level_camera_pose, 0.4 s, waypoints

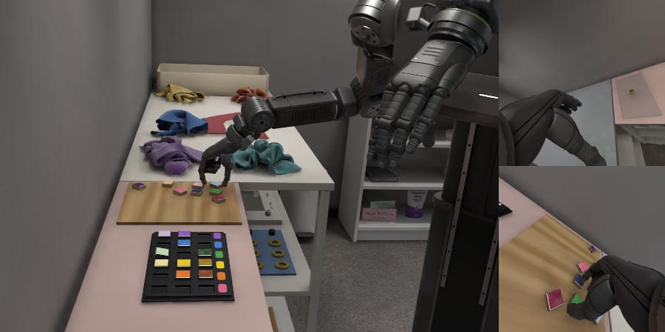R -63 467 1238, 0 100 -1, -98 0 18, 24, tips 12 14 105, 13 65 106, 5 36 62, -8 34 55, -18 33 50. L 178 159 559, 0 100 0, 75 0 66, 81, tips 13 10 103, 18 -89 104, 3 -90 105, -11 -90 102, -24 -88 86. Base. Camera 519, 2 32 95, 100 -5 0
R484617559500600499402500518024t500500500i500500500m500500500r500500500l500500500 L545540390500600500575500566081t500500500i500500500m500500500r500500500l500500500 B500500500

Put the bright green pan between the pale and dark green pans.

R485620565500600500405500533024
